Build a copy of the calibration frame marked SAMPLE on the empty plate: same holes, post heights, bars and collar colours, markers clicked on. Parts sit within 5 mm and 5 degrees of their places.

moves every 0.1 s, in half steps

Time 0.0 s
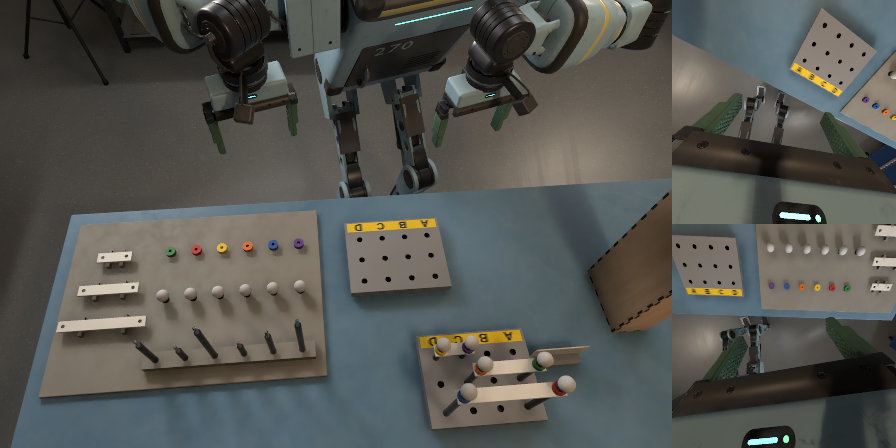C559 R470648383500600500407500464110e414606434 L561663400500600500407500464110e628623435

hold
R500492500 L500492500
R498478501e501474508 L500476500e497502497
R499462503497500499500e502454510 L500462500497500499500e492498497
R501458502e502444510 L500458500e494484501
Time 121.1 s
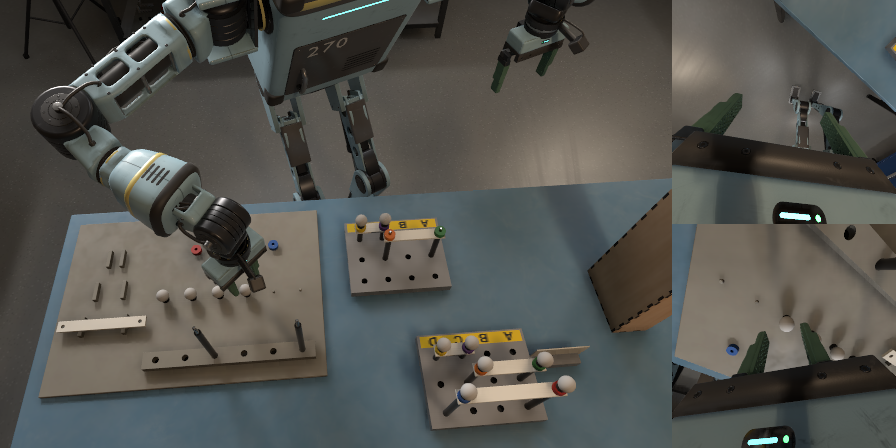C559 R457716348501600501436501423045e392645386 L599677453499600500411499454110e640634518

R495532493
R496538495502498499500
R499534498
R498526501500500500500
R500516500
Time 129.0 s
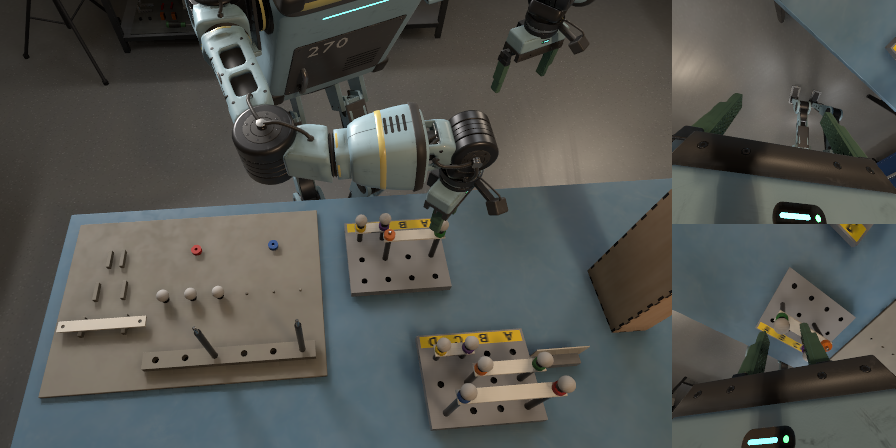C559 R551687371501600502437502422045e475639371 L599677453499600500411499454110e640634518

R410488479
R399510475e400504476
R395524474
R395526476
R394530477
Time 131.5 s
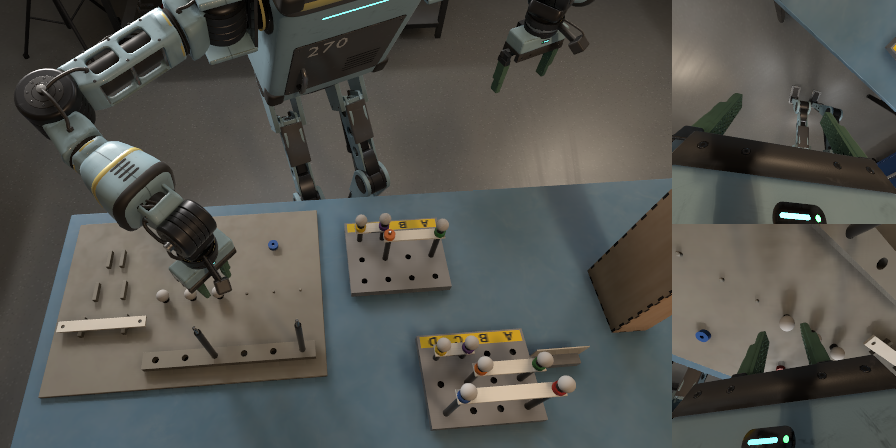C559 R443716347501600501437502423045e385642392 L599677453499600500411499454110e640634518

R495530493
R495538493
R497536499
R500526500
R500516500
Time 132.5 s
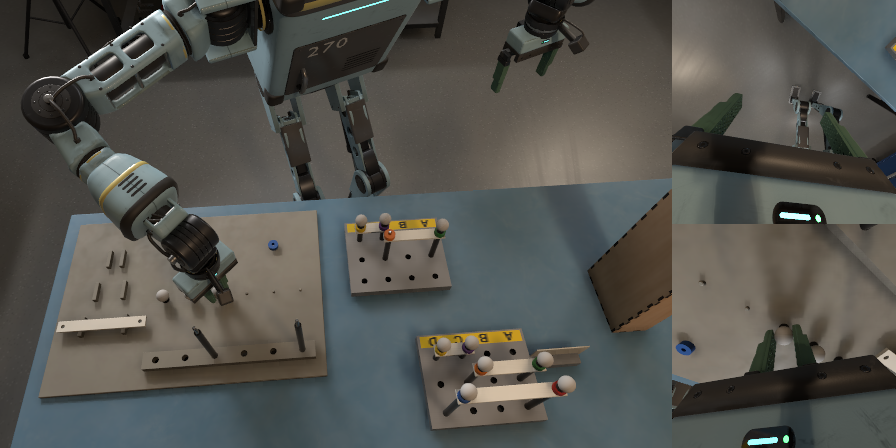C559 R442725346501600502437502423023e386645391 L599677453499600500411499454110e640634518

hold
hold
hold
R500472500
R507446501
R536434508
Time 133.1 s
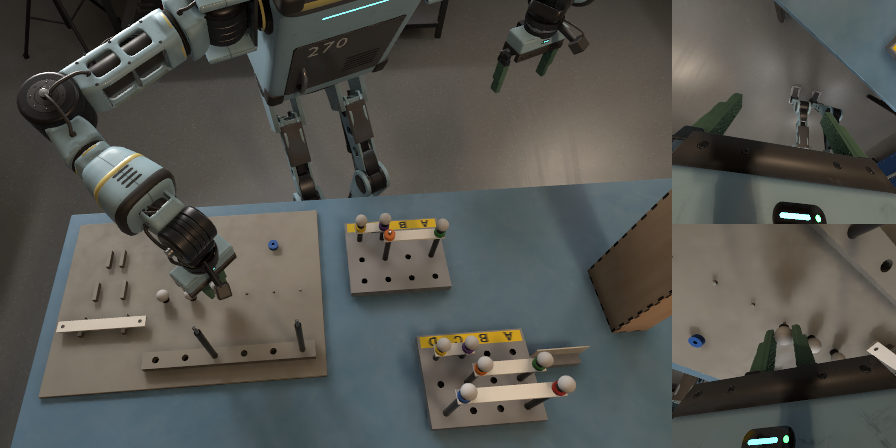C559 R444717346501600501437501423023e385643392 L599677453499600500411499454110e640634517

R567438518
R588444522e538496463
R598452524
R602456527500502500500
R602460527
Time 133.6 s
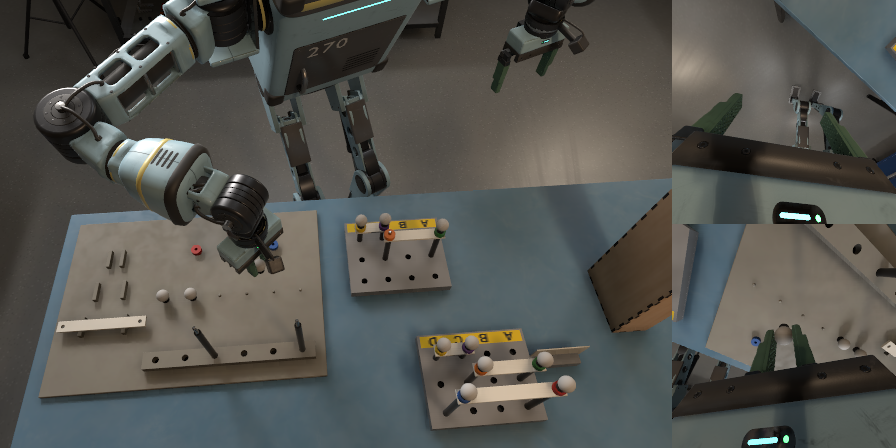C559 R469703352500600501436501423023e396643382 L599677453499600500411499454110e640634517

R604464526
R604466526e581496456
R604466526
R604466528
R604468528
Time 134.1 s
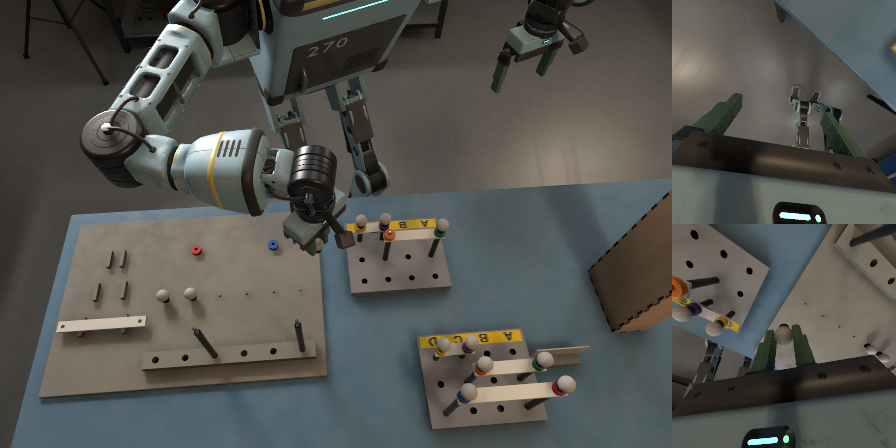C559 R497694360500600502436502423023e418643371 L599677453499600500411499454110e640634517

R606468527
R606472527e600486480
R604476528497500499500
R595484526
R580494522
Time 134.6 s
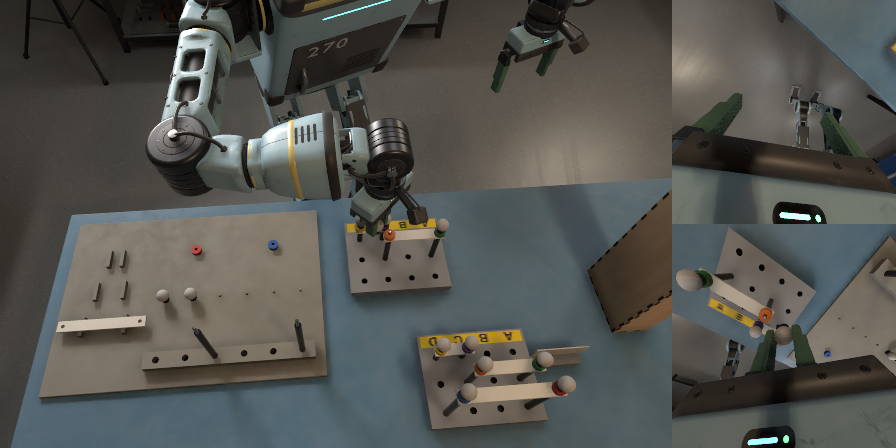C559 R524688366500600501436501423023e445641366 L599677453499600500411499454110e640634517

R557508514
R535516509
R515514504
hold
hold
hold
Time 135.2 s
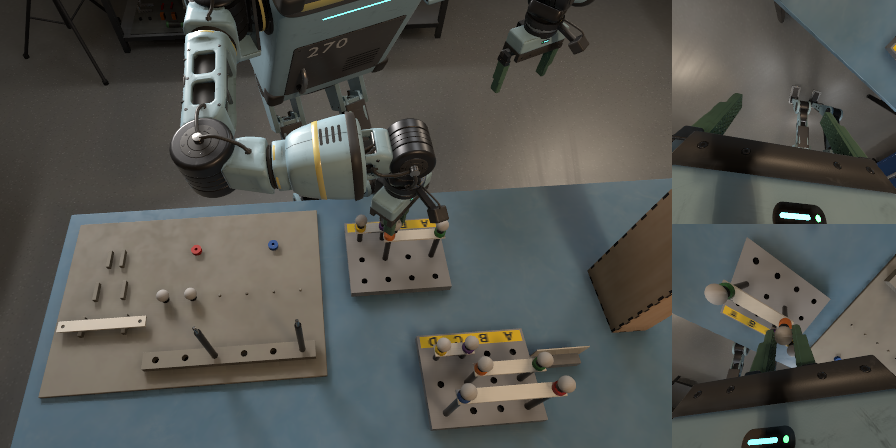C559 R530690368501600501436501423023e454642366 L599677453499600500411499454110e640634517

R498502501
R495504502
R493506503
R493508503
R496510502
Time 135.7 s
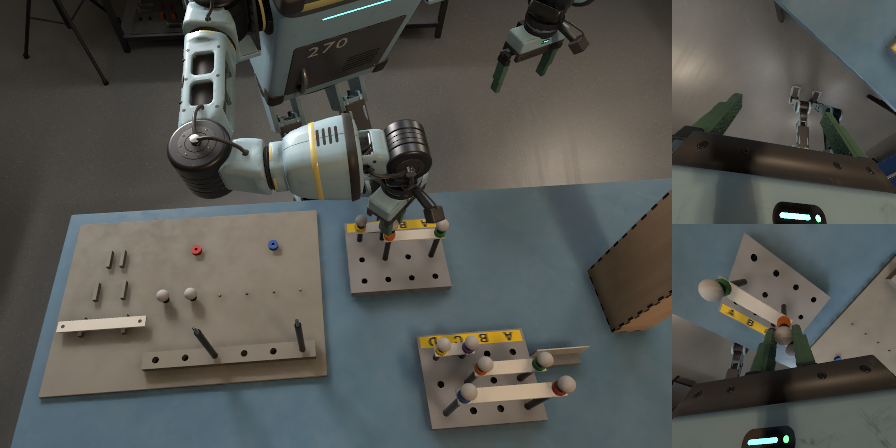C559 R529692369501600501436501423023e452643366 L599677453499600500411499454110e640634517

R498512501
R500512500
R500512500
R500510500
R500508500
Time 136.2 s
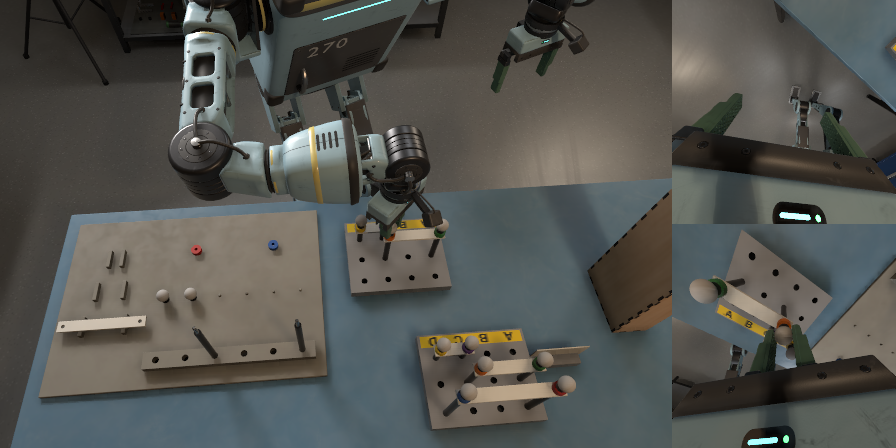C559 R529695369501600501436501423023e452645367 L599677453499600500411499454110e640634517

R500506500
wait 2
R500508500
R500514500
R500518500
R497522499
hold
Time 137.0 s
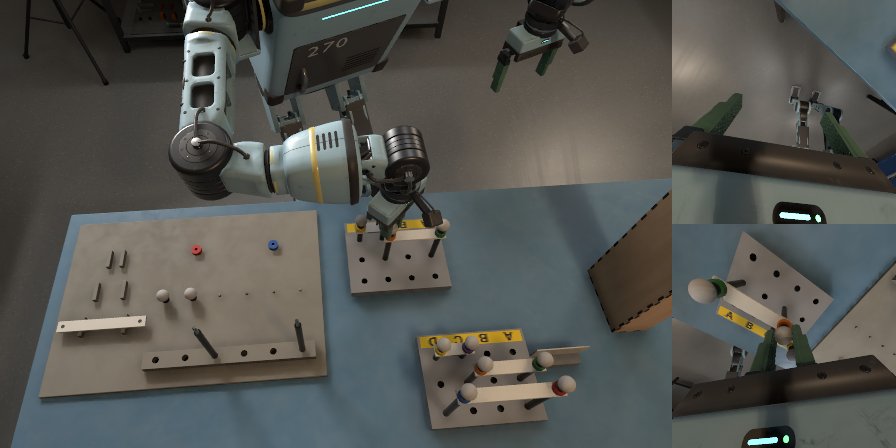C559 R529695369501600501436502423023e452645367 L599677453499600500411499454110e640634517

R497518499
R497506499e500494500
R497496499
R497494499
hold
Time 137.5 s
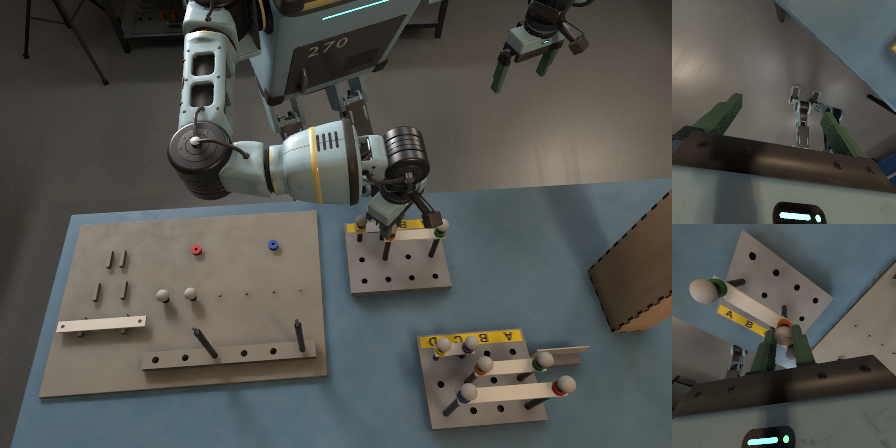C559 R529695369501600502436502423023e452644367 L599677453499600500411499454110e640634518

hold
hold
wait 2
R500502500
R500506500500500500513
hold
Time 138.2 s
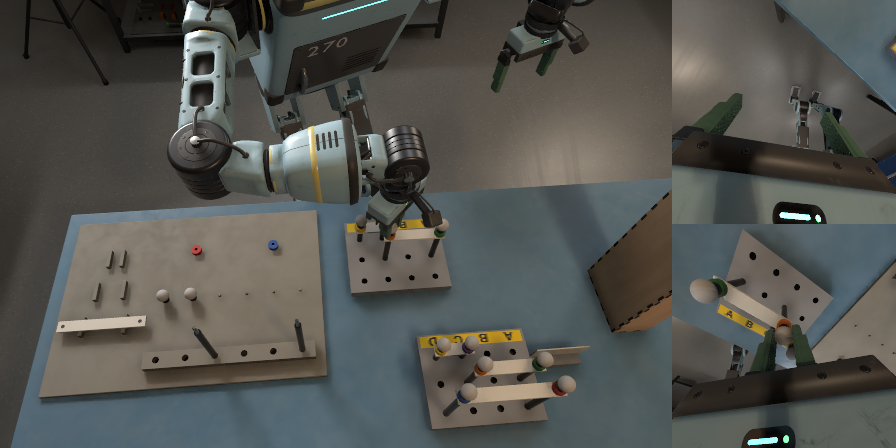C559 R529695369501600502436502423024e452644367 L599677453499600500411499454110e640634518

R499504498
R500502500
R500496500
R500474500
R498448496500500500496
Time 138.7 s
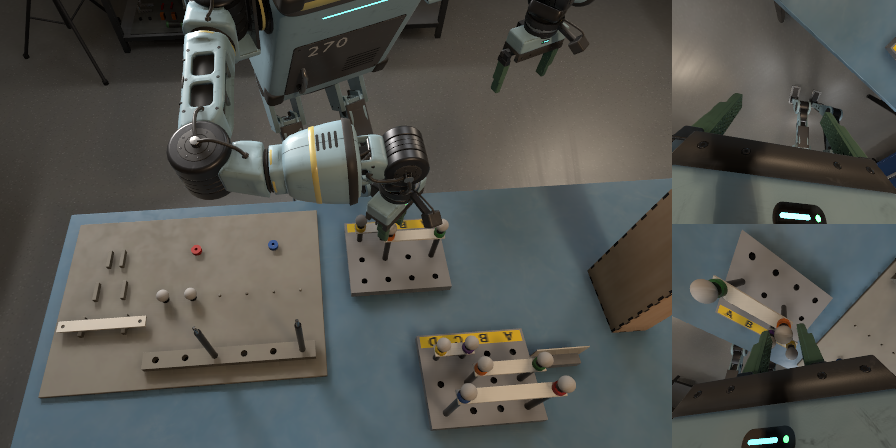C559 R529695369501600502436502423036e452643366 L599677453499600500411499454110e640634518

R485432480
R469432459
R450446437501500502500
R437466423e449476498
R434478415
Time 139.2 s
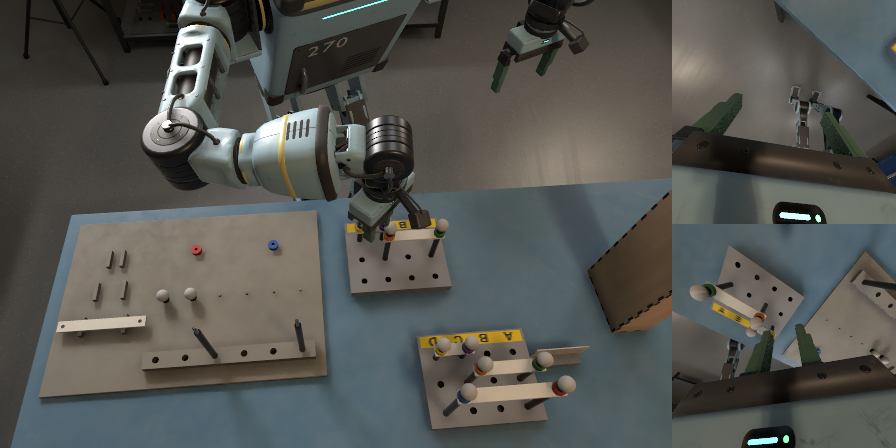C559 R519678356501600502436502423032e444636366 L599677453499600500411499454110e640634518

R434484415
R432486414
R432492414
R431496413
R433498414
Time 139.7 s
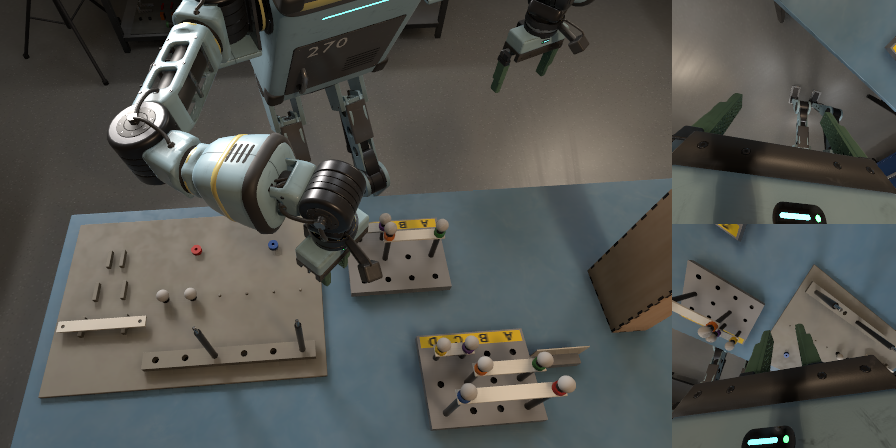C559 R500675333501600502436502423032e433635367 L599677453499600500411499454110e640634518

R440506424e484492503
R450516437
R466524458499500503500
R483528477
R495516489
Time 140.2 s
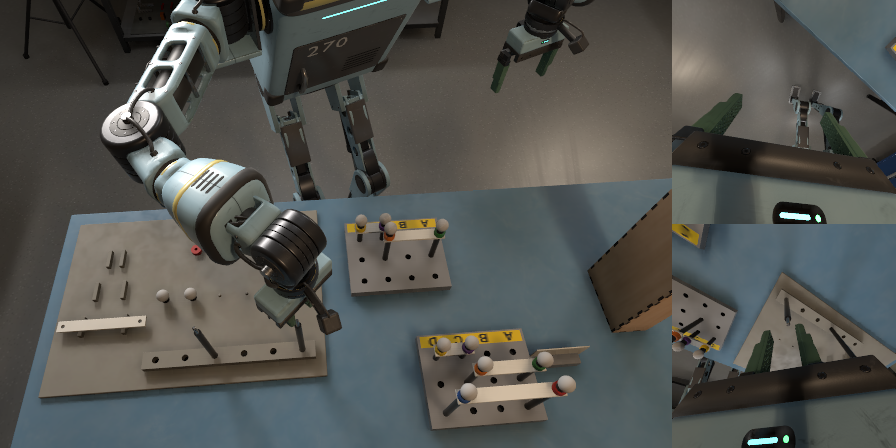C559 R489680319500600502437502423032e431635367 L599677453499600500411499454110e640634518

hold
R501500502
hold
R498504501
R497516497
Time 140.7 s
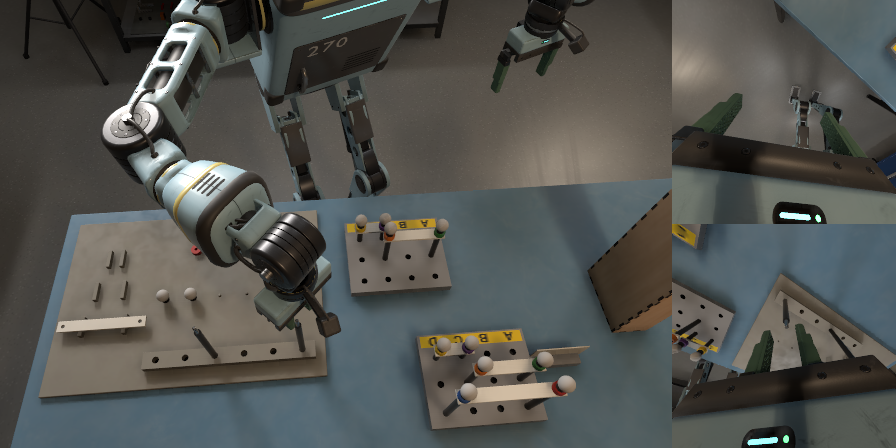C559 R489681319500600502436501423032e431635367 L599677453499600500411499454110e640634518

R495532493
R496550495
R497560499
R500554500
R500540500
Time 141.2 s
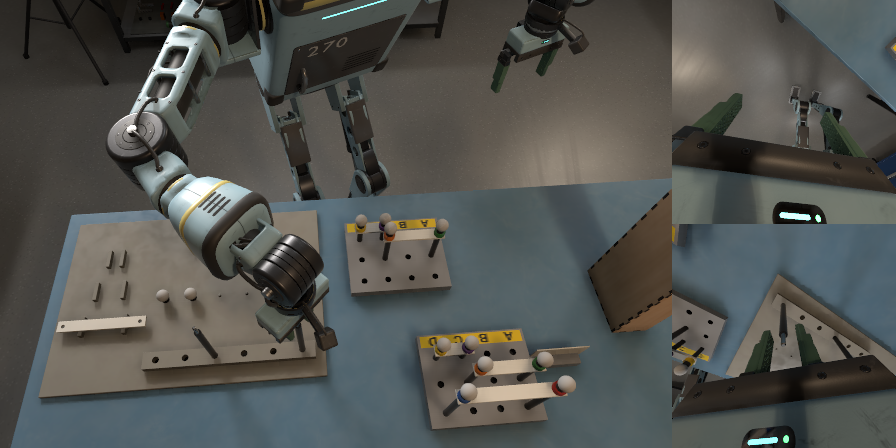C559 R488692318500600502436501423032e430641367 L599677453499600500411499454110e640634518

R501526502
R501516502
R500508500
hold
hold
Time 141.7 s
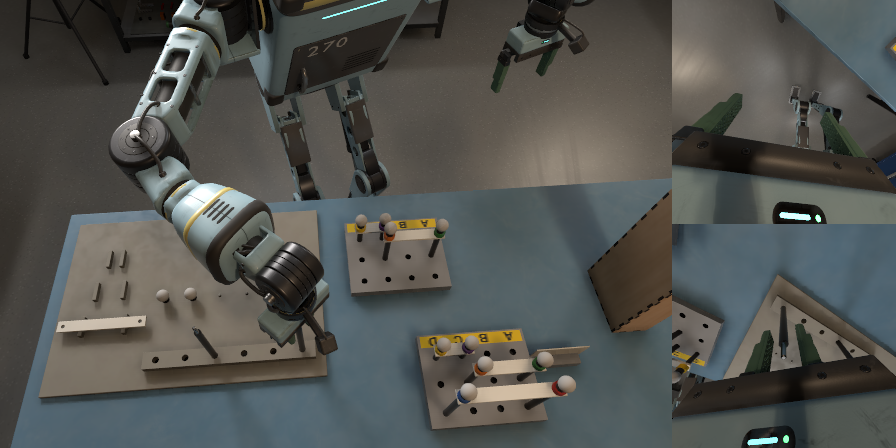C559 R488697318500600502436501423032e430643368 L599677453499600500411499454110e640634518

R500500500499500498468
hold
R500500500
hold
hold
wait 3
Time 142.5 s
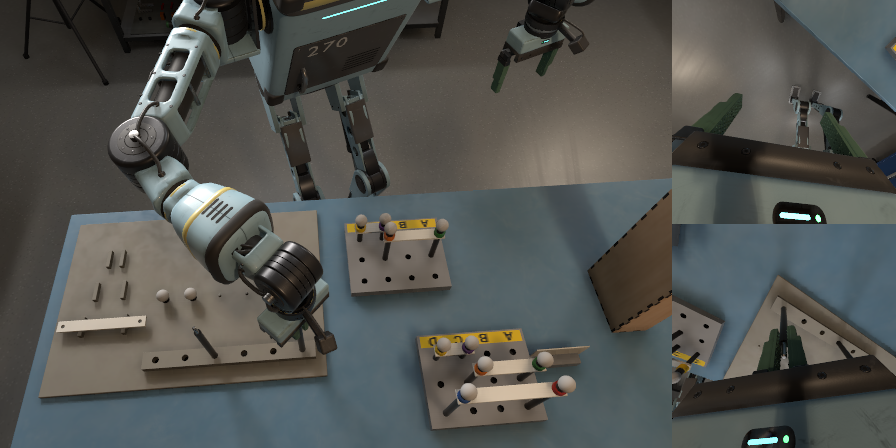C559 R488697318501600501436502423011e430643368 L599677453499600500411499454110e640634518

R500472500
R505446502e503472497
R529436516e516466493
R557444534
R580460548
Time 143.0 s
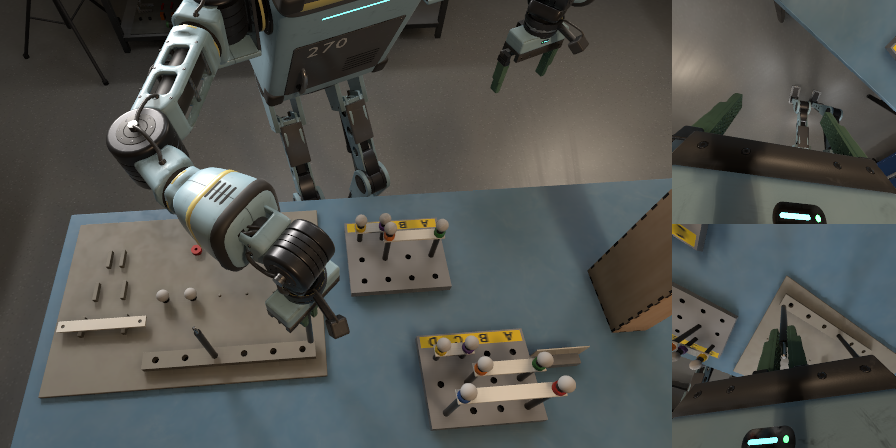C559 R494685321501600501436502423011e433638367 L599677453499600500411499454110e640634517

R592478551
R597494556
R597496556e567496499
R597500556e569494502
R597500556e572496505
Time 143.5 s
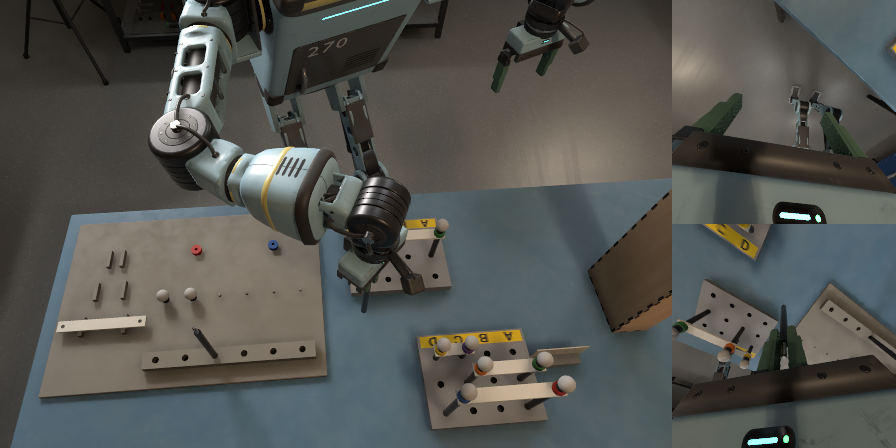C559 R520682336500600502436501423011e450636366 L599677453499600500411499454110e640634517

R595504556e574500509
R595504556
R597506556
R594512555
R583518549
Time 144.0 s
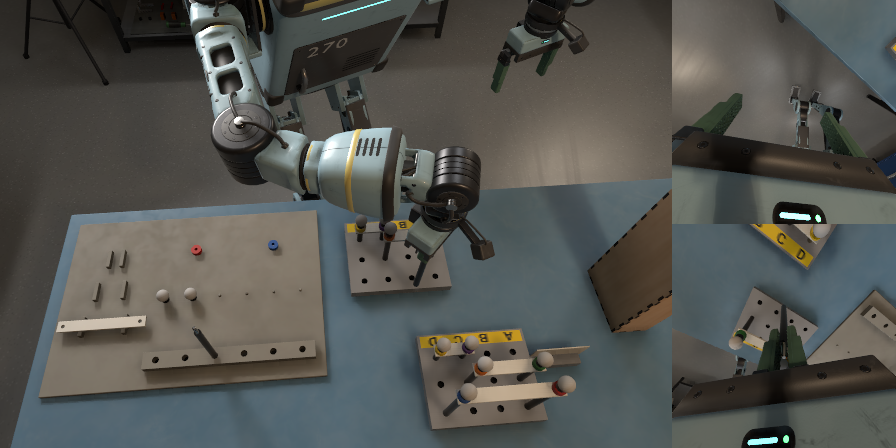C559 R545684351500600502436502423011e472637370 L599677453499600500411499454110e640634517

R568524540
R547528527499498498500
R526528515
R509518505
Re500496500
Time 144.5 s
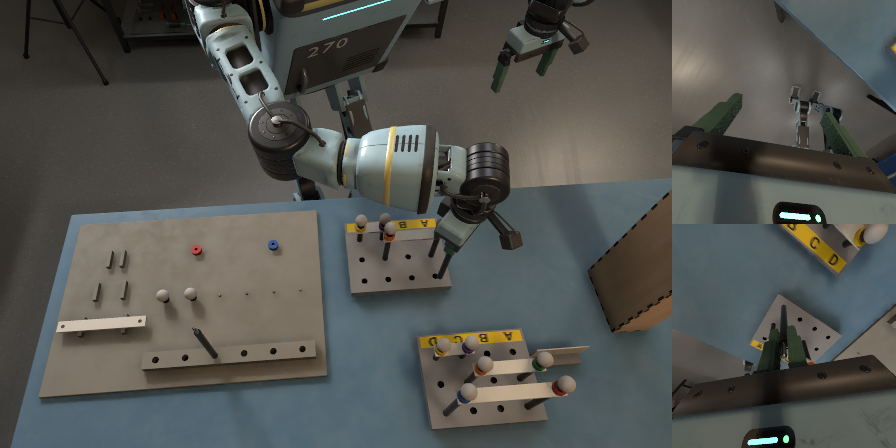C559 R557691357501600502437502422011e482641374 L599677453499600500411499454110e640634517

R500500500
hold
hold
R497502503
R494504507
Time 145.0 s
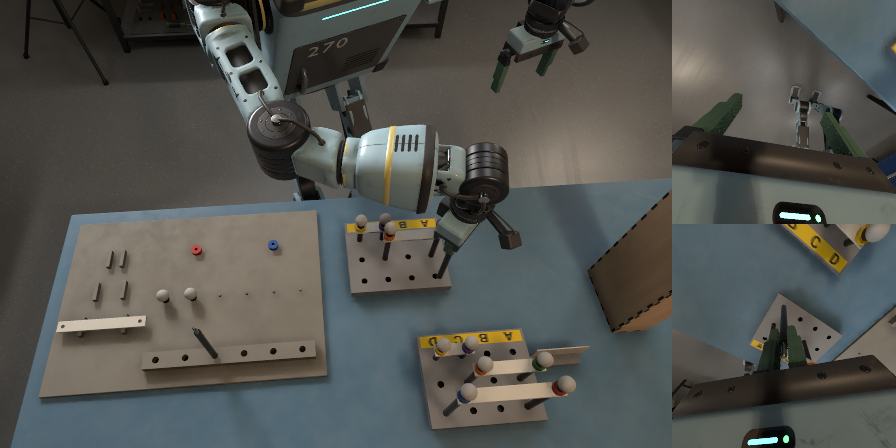C559 R556691358501600502437502422011e482640374 L599677453499600500411499454110e640634518

R492506508
R492506508
R494506507
R497508503
R500510500
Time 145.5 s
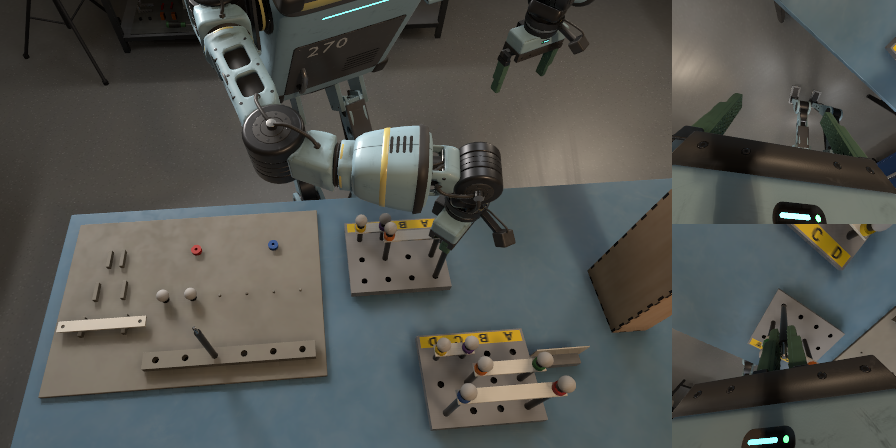C559 R555692359501600502437502422011e480641373 L599677453499600500411499454110e640634518

R500512500
R500512500
R500512500
R500510500
R500512500
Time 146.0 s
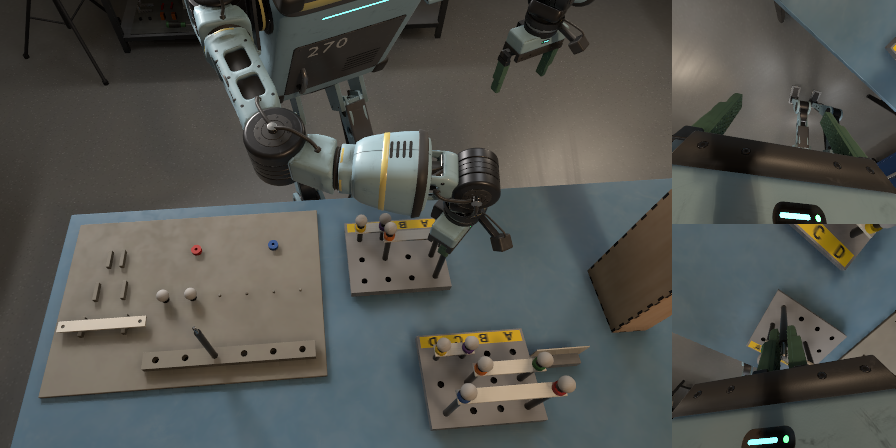C559 R555696359501600502437502422011e480643373 L599677453499600500411499454110e640634518

R500512500
R500512500
R500508500
hold
hold
R500502500500500500512
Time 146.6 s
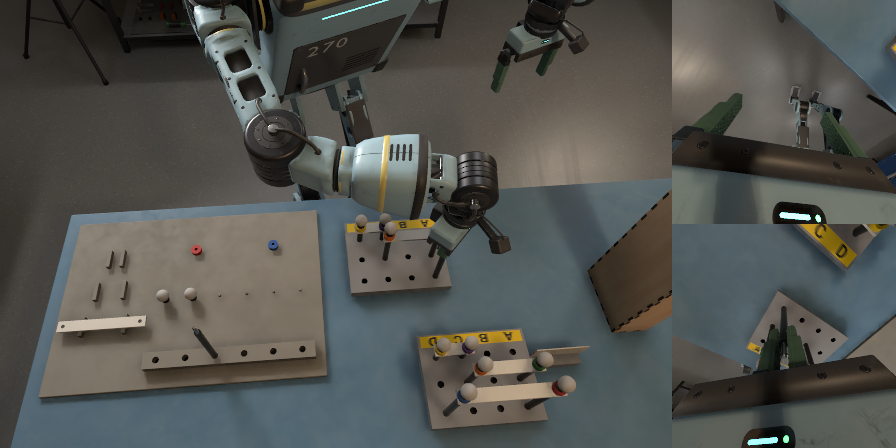C559 R555698359501600502437502422011e480644374 L599677453499600500411499454110e640634518

hold
hold
hold
R500494500
R500472500
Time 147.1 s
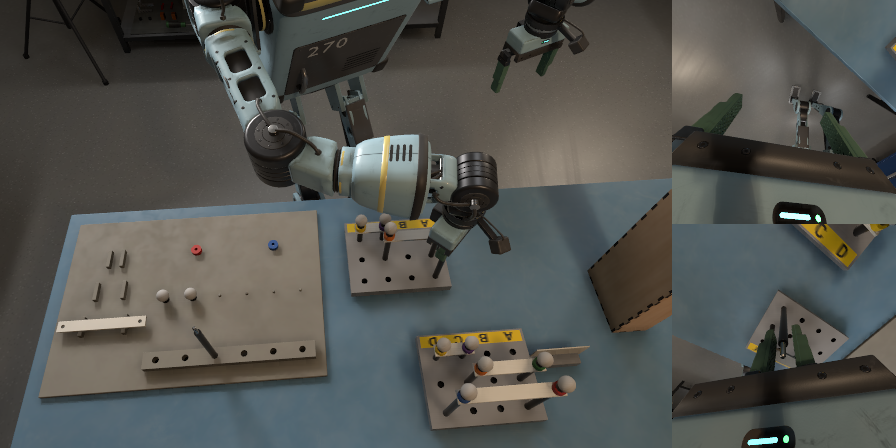C559 R555698359501600502437502422023e480644374 L599677453499600500411499454110e640634518

R502444499
R502418499
R492410497500502500509e496448495
R455428483
R419456466
